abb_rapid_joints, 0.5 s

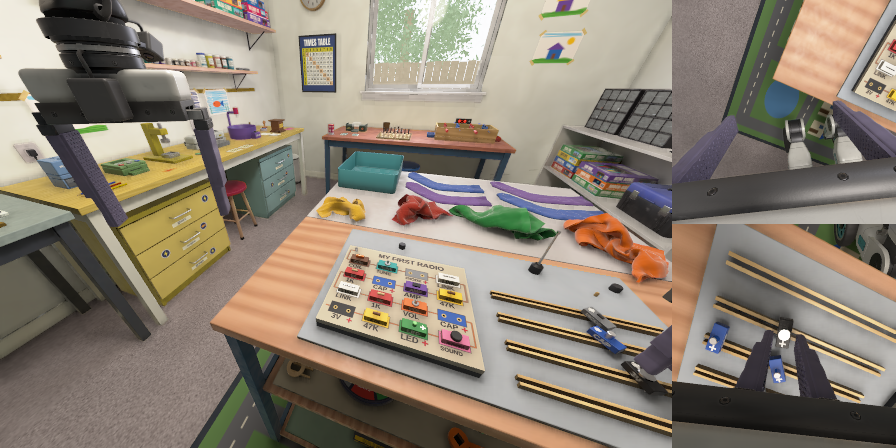R joints 90 117 -78 116 -84 101 -164, 218 -546 69, 0 1 -100, 28 96 1, 29. L joints 139 20 -121 70 -44 97 -139, 486 147 277, 0 0 -100, 0 -100 0, 128. Torso joints 199. Base. Camera 157 -20 430, 83 -19 -53, -22 -97 0
T_ROB_R: MoveAbsJ [90.4,117.5,-77.7,116.4,-84.0,101.2,-164.3], vmax, fine, tool0;
T_ROB_R: g_MoveTo 29.1;
T_ROB_L: MoveAbsJ [139.1,19.5,-120.9,70.0,-44.3,97.5,-139.3], vmax, fine, tool0;
T_ROB_L: g_MoveTo 128.0;
Set_torso [199.2];
Set_base [0.0,0.0,0.0];

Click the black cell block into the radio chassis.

T_ROB_R: MoveAbsJ [88.7,118.5,-82.8,117.6,-86.2,94.9,-163.7], vmax, fine, tool0;
